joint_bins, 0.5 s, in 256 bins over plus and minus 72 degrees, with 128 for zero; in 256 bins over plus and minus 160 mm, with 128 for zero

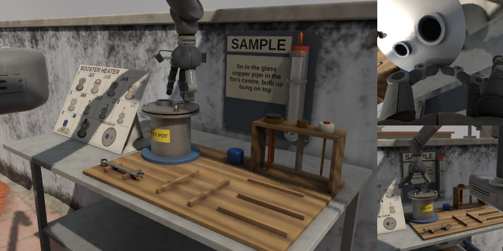R joints -17 59 5 64 -23 67 -59, 721 234 180, -1 0 -100, 46 89 0, 6, tips 0 -17 158, 30 120 160, 0 13 161, -30 121 160. Torso joints 905. Base. Camera -30 -565 385, 67 70 -26, 72 -69 0

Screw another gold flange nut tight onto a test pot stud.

123 128 118 127 138 129 173 0 128 130 127 128 125 131 128 125 126 128 123 132 128 128 128 128
